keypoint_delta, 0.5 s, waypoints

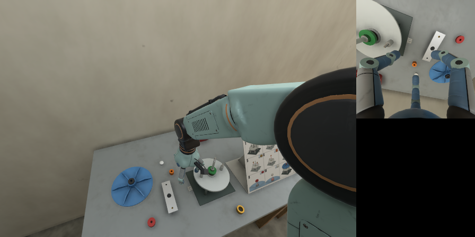R 33 542 333, 0 100 1, -99 0 -14, 74, tips 0 -45 147, 39 23 147, -39 23 146. Base. Camera 721, 0 61 79, 100 0 0

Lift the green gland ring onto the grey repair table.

R613450544507499474497501525t500499499i500500500m500500500
